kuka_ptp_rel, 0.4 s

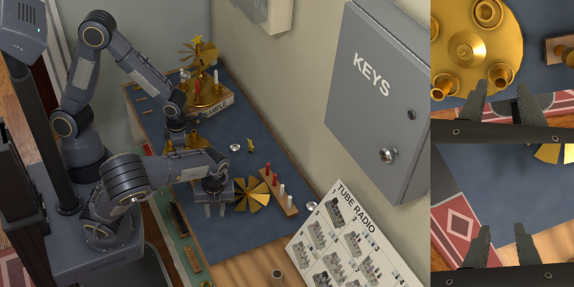R joints 41 13 43 119 -35 57 -48, 361 -261 135, 0 1 -100, 94 -34 0, 29. L joints -40 33 -14 116 -15 43 24, 364 50 89, 0 0 -100, -28 -96 0, 36. Torso joints 499. Base. Camera 34 -1103 1386, 26 64 -73, 92 -40 -3

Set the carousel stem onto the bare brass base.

L: PTP_REL {A1 -8.46, A2 2.01, A3 -3.72, A4 -7.55, A5 6.30, A6 6.92, A7 22.69}
